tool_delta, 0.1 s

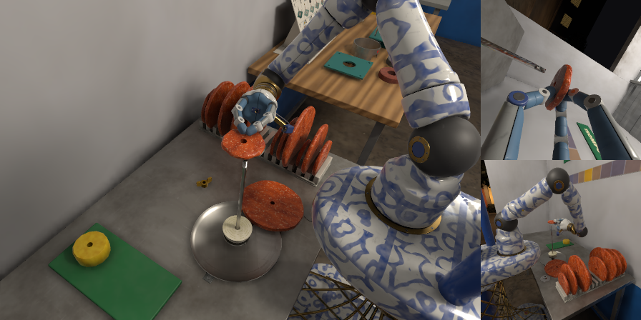R 43 414 494, -28 -10 -96, 2 -100 10, 5, tips 0 -18 146, 5 4 145, -5 4 145. Base. Camera 767, 5 71 70, 100 -7 0

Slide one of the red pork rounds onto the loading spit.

R512495509500500500507t500519490i478486482m522486481 B500500500
